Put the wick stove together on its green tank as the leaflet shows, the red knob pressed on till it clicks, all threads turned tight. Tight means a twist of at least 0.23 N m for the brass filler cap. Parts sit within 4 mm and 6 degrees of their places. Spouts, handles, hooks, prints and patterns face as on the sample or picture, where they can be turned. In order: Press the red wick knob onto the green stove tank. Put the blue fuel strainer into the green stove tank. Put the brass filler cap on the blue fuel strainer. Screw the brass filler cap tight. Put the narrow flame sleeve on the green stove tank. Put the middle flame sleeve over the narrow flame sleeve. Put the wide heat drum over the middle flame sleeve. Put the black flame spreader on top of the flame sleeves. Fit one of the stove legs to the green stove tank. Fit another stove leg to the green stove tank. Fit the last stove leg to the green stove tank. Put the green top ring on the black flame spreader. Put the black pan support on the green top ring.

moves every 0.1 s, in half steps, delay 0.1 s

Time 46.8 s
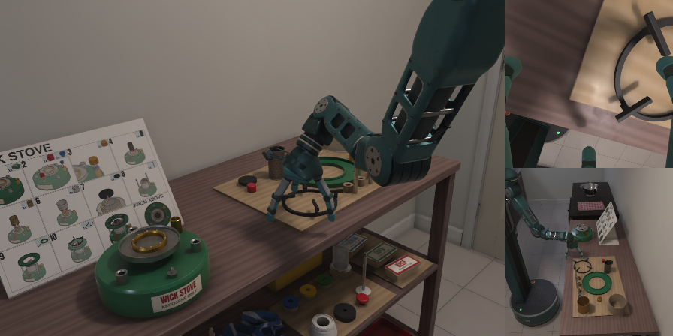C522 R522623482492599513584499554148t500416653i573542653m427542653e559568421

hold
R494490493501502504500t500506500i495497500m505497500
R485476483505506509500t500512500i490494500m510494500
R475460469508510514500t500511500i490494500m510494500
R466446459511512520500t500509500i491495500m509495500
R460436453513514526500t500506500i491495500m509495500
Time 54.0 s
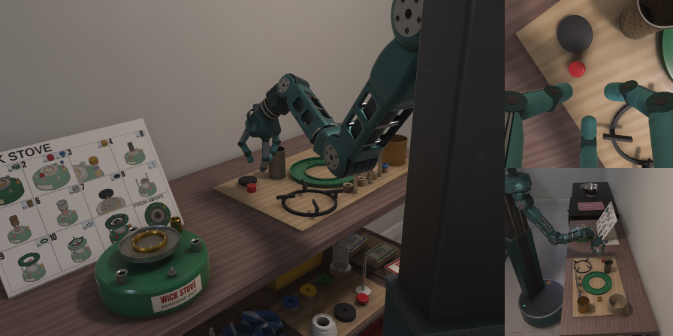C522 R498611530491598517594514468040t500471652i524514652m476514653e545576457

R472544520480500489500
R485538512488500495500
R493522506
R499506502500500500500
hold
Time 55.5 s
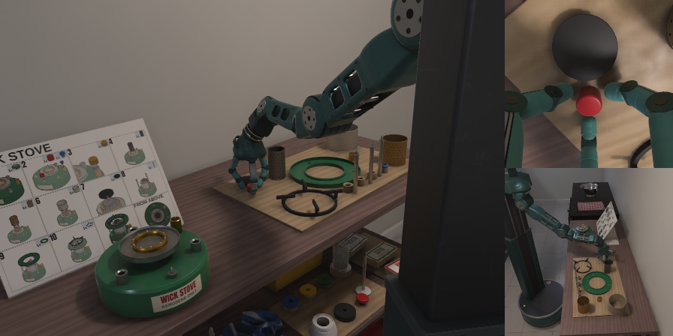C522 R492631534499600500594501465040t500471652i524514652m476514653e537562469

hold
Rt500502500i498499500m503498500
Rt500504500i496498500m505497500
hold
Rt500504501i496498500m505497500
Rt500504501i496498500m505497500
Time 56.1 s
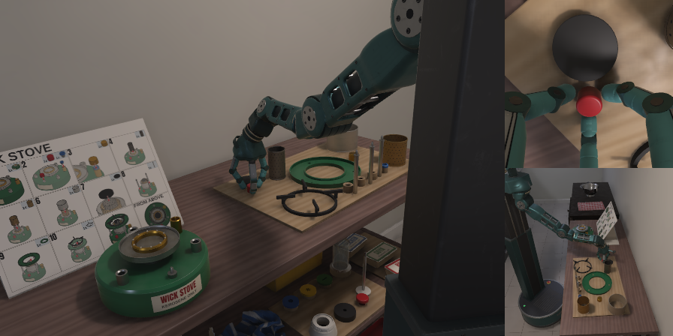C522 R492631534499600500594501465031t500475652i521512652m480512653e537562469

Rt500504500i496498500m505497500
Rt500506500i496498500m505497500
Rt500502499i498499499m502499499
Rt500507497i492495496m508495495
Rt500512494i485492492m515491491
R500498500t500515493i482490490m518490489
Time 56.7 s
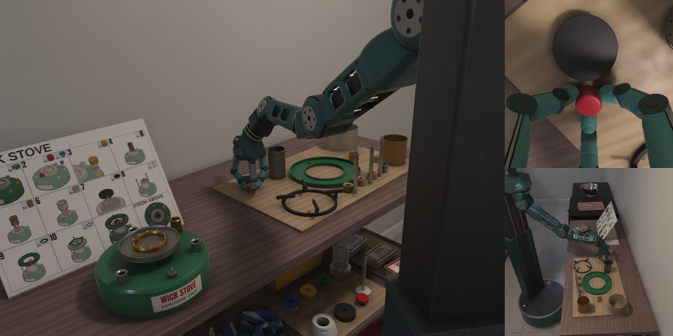C522 R492631534499600500594501465024t500479653i518510653m484509653e537562469

R499482498502500501500m517490490
R498466492503498503500
R493460475509498510500m516491491
R489462457515498517500
R488468441520496522500
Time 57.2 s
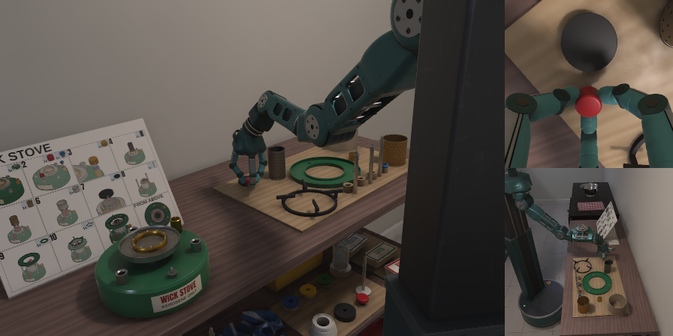C522 R491625532496600504594505466021t500480652i517510652m485509652e539568464

R485470436523496525500
R484472432523496525500
R484474432524494527500
R482476426524492527500
R482476418524492527500
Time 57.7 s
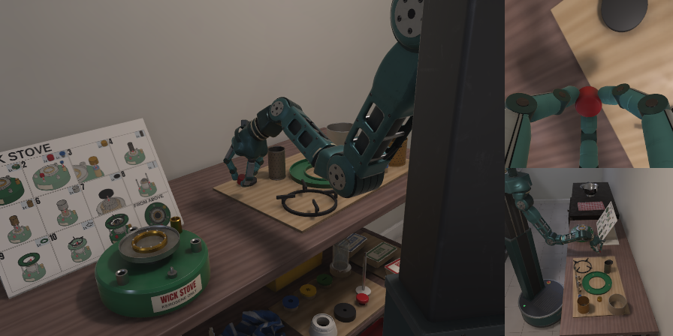C522 R486617514471592526590535475021t500480652i517510652m485509652e550588437

R480474408523490523500
R480476402520488520500
R482480399514484515500
R483484399509480512500
R483486399504478507500
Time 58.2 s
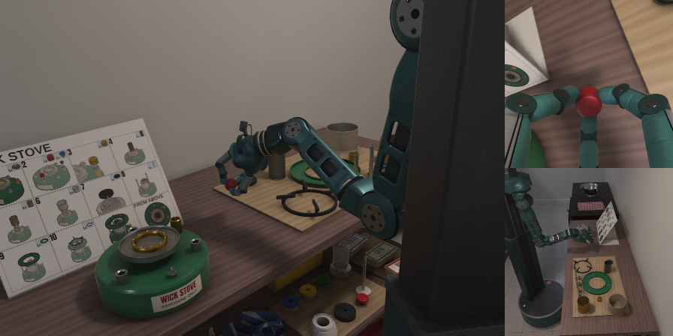C522 R480610489452580537584553493021t500480652i517510652m485509652e561594415

R483490399501478504500
R483492397499478498500
R481490397498478494500
R477490398495480489500
R474490401492482486500
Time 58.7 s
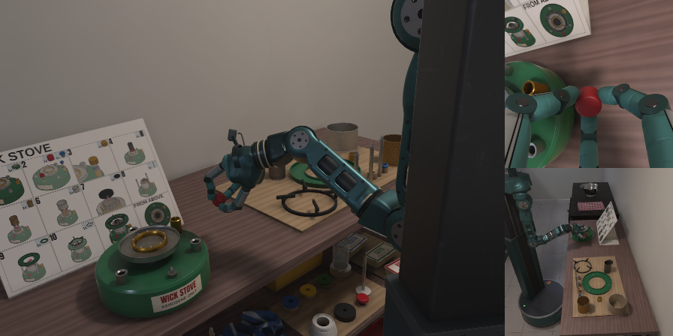C522 R475607462446580527584553511021t500480652i517510652m485509652e567595407

R468488403490484480500
R465488406489486474500
R462488413488490470500
R461490423487494466500
R461490432487496466500
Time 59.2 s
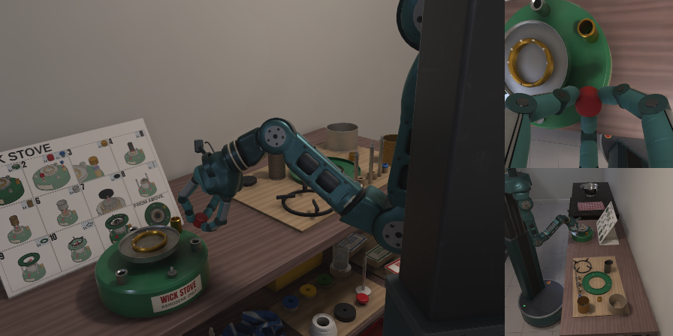C522 R468605439461591515591537517021t500480652i517510652m485509652e558594411

R463492437487496466500
R463494439489498466500
R466498443489498468500
R473504453491498473500
R481512468493498481500
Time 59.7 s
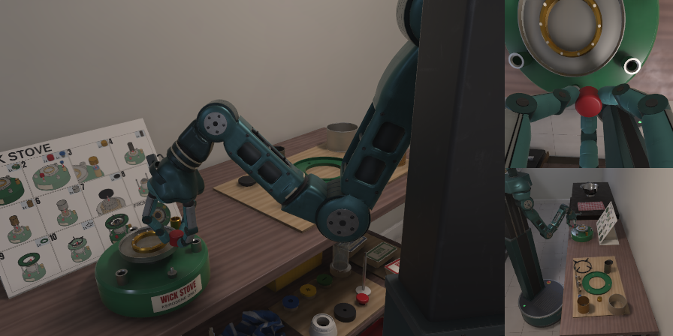C522 R459603421491599504598509517021t500480652i517510652m485509652e533588413

R489512482495498491500
R496506493
hold
hold
R501504502
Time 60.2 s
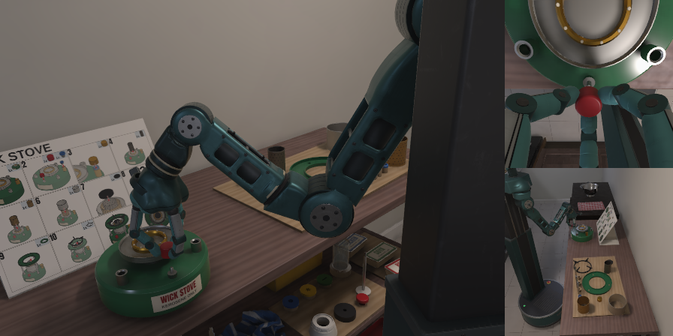C522 R456605416499600501598500518021t500480652i517510652m485509652e528585413

R501518502498500499500
R501534502i483489491m516492492
R501536502
R502528499
R502522499
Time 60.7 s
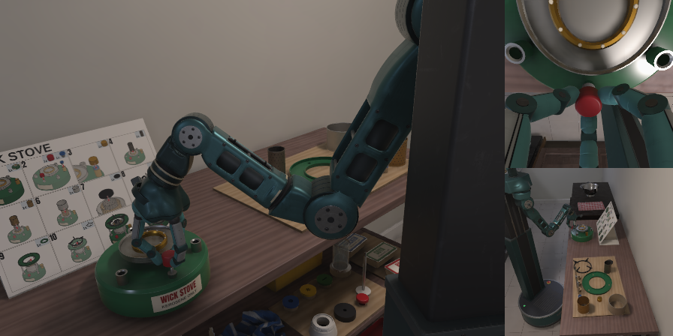C522 R456611417500600500598500518021t500480652i517510652m485509652e530587413

R500518500
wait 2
R500500500
hold
Rt500517492i479487487m520489489
R500506500t500527484i468481475m531483477
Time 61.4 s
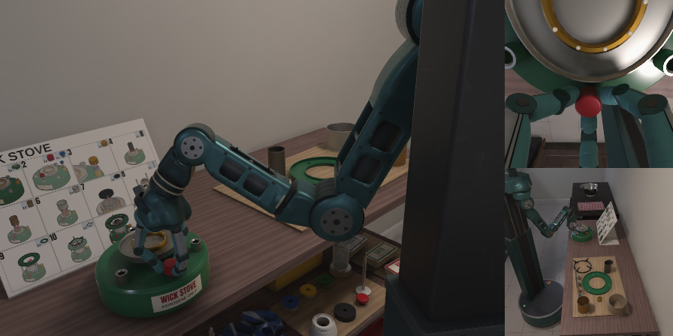C522 R456615416500600500598500518021t500480652i517510652m485509652e532587412

R500512500t500531480i464478469m536480470
R500514500t500531480i464478469
R501516502i464478469
R501522502i464478469
R501526502i464478470
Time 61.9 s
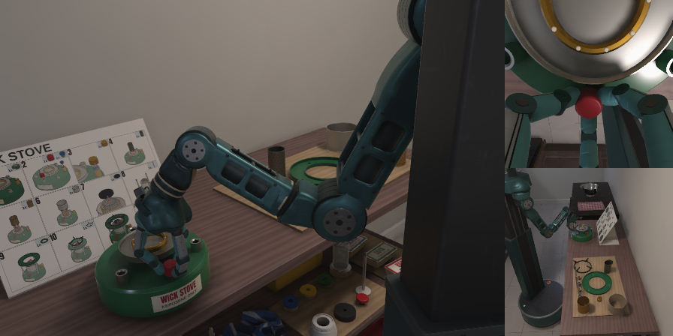C522 R456616416499600500598501518019t500481651i516509651m486508651e532588412

R501528502m536479469
R499530502
R499532502
R499534502
hold
hold
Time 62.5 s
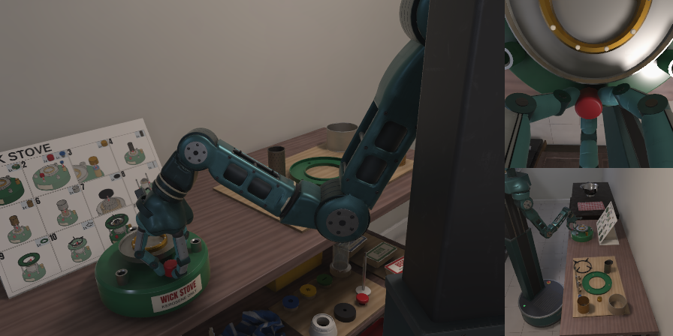C522 R456616416498600500598502518019t500481651i516510651m486508650e533588412

hold
R495510503499500498500
R499512502499500496500i464479471m535480471
R499512502
R499506502
hold
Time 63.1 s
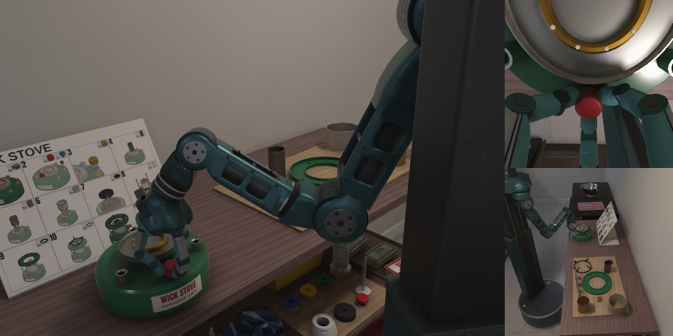C522 R456616416499600500598501518019t500481651i516510651m487508650e533588412

R499506502499500498500
hold
hold
R498500501500500500500
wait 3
R500500500
hold
hold
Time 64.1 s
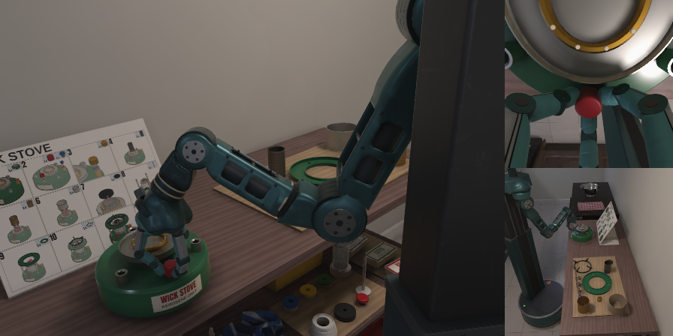C522 R456616416499600500598501518019t500481651i517510651m487508650e533588412

hold
Rt500522488i472484481m526485481
R499504502t500507497i491495496m509495496
R499506502499500498500t500499500i500500501m500500501
Rt500499500i501500500m499500500
Rt500499500i501501500m499501500
R499506502t500498500i501501499m499501499
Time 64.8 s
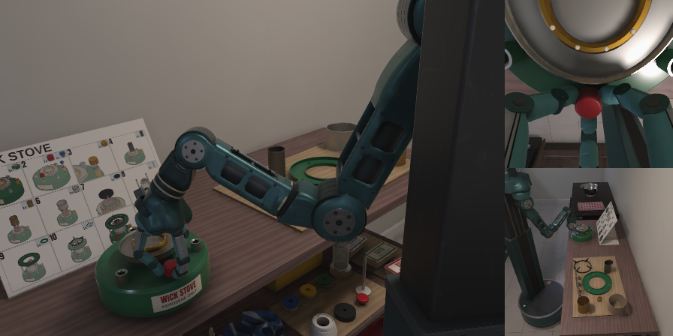C522 R456616416500600500598500518024t500478651i518511652m484509652e532588412

Rt500495500i504502500m494504500
Rt500493500i506503500m492505500
Rt500496501i505503501m491505501
Rm495503501
Rt500500501m499501501
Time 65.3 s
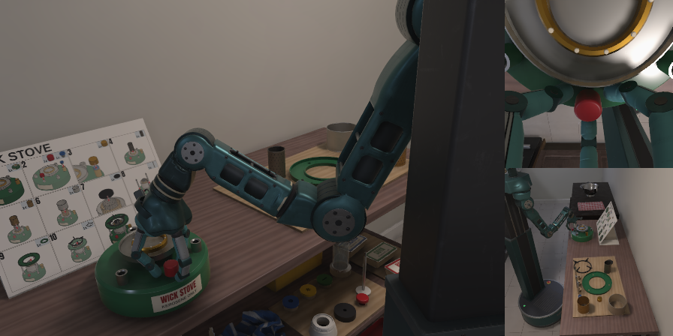C522 R456617416500600500598500518039t500472652i524514652m476514652e533588412

hold
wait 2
R500494500
R501476502
R505458509501500504500
R516448529505500511500
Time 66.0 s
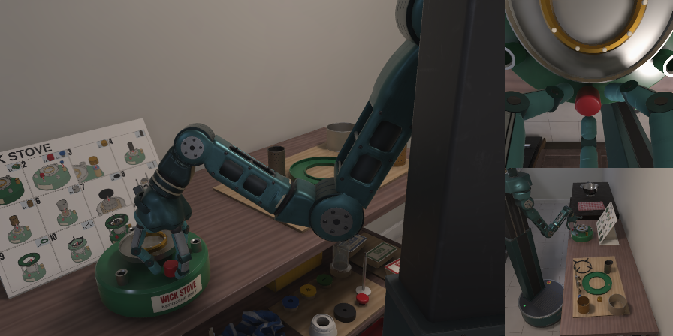C522 R456613417500600500598500518039t500472653i524514652m476514652e532587413

R527446549509498518500
R535450561512498524500
R537454569514498527500
R540456574516498529500
R541458578516498529500
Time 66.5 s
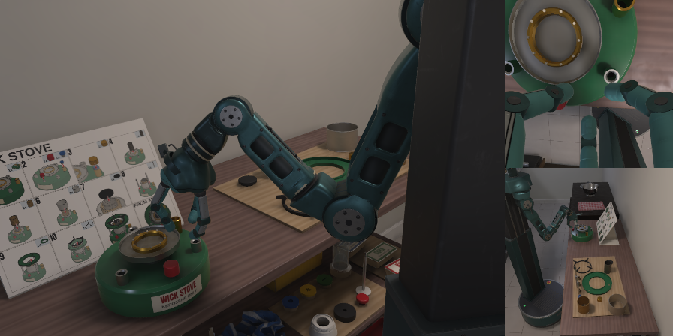C522 R464600432479597509596519520039t500472653i524514652m476514652e539590415

R542460580516498531500
R542462582516498531500
R542462582516498531500
R541466578516498529500
R532474560514498523500
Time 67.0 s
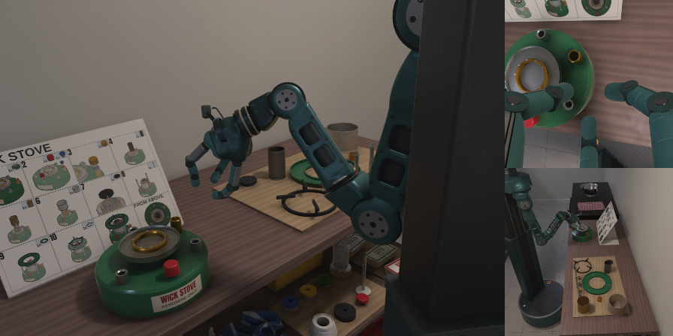C522 R474589453453585522587542526039t500472653i524514652m476514652e553593417

R521482540510500516500
R508492521
hold
R500500500500500500500
hold
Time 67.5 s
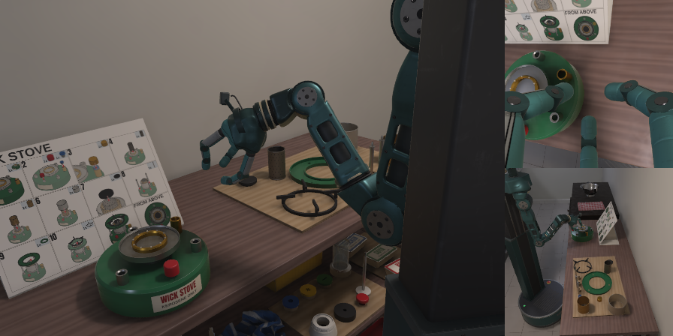C522 R478586461444579527583548530039t500472653i524514652m476514652e558594416

hold
B500500499
B498500493
B494500481
R500500500 B490500467
B487501455
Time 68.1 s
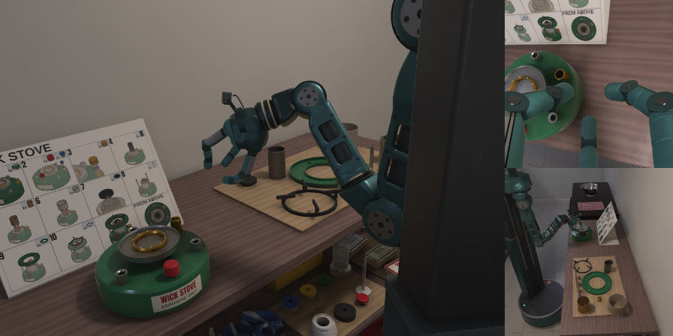C522 R480586462445579528583548528039t500472653i524514652m476514652e559594415

B484501445
R502500499 B481501437
B478501430
R500500500 B477502424
B476502421
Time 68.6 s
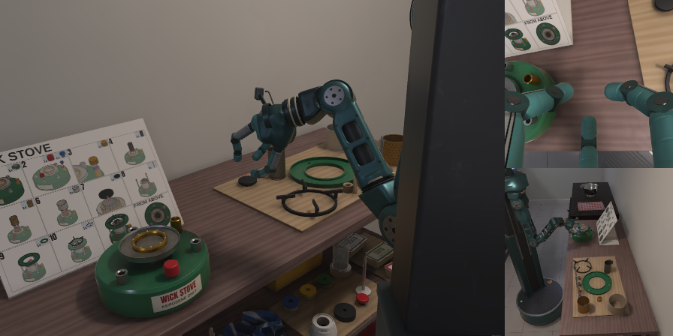C522 R499586471453579540587548508039t500472653i524514652m476514652e566594405

B476502422
B477502424
B478502427
B480502434
B482501442
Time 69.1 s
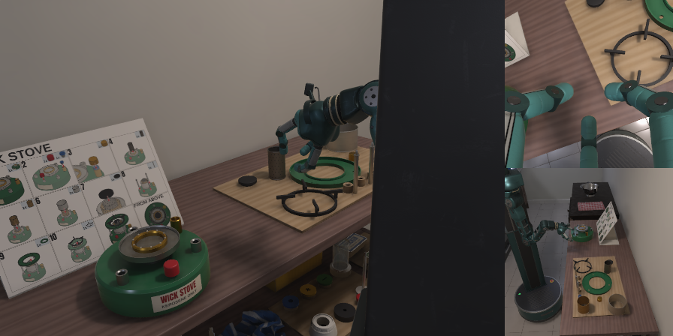C522 R525586474466579552586548483039t500472653i524514652m476514652e571594393

B485501451
B488501462
B492501474
B496501487
R498502501 B503500495
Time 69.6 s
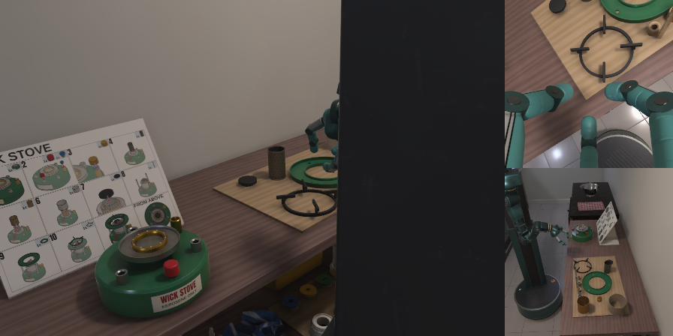C522 R538585473474579556582548470039t500472653i524514652m476514652e571594387

B514500495
B527500490
B539500483
B549499478
R506502507 B557499474
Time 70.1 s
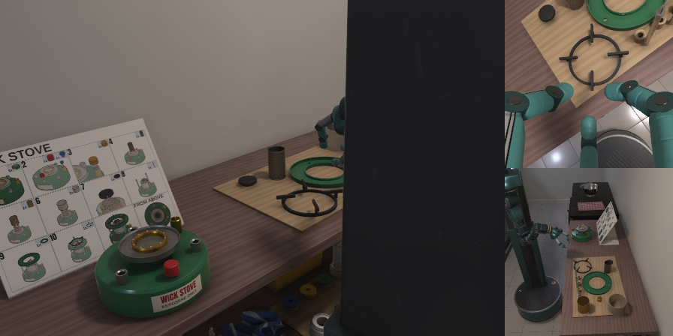C522 R546585481476578557582548469039t500472653i524514652m476514652e578594395

B562499474
B564499474
B563499474
B558499475
B551499478
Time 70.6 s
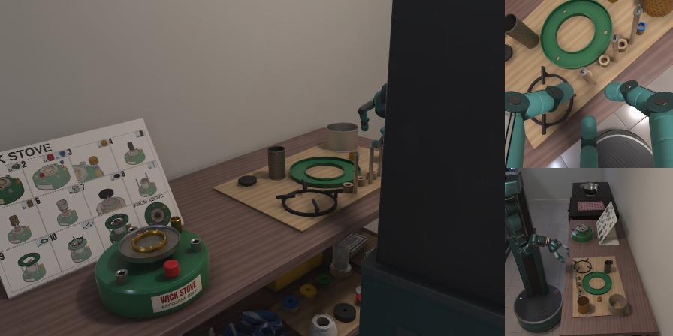C522 R577586509481579559578548461039t500472653i524514652m476514652e600594420

B541499482
B530499487
B517499493
B506500500
B500500508
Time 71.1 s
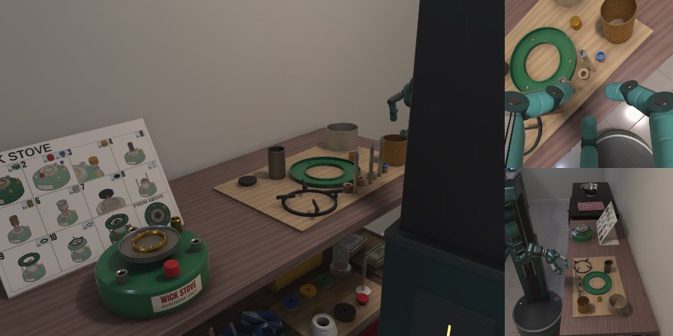C522 R598586525484579560576548456039t500472653i524514652m476514652e615594434

B500500515
B502500523
R501500504 B503500530
B503500536
B504500542
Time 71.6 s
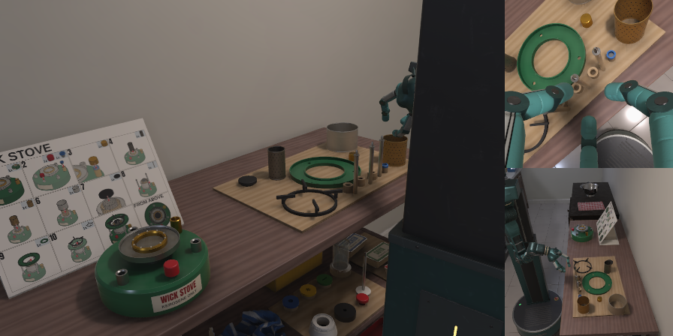C522 R590586524481579559578548461039t500472653i524514652m476514652e613594435

R497500497 B505500548
B505500555
B505500560
R501500502 B506500565
B507500570
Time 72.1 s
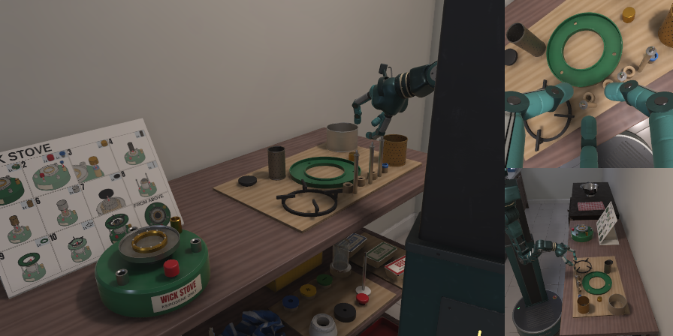C522 R570586522470579554584548476039t500472653i524514652m476514652e610594439

R498500501 B507500574
B507500577
B507500580
B508500583
B508500585
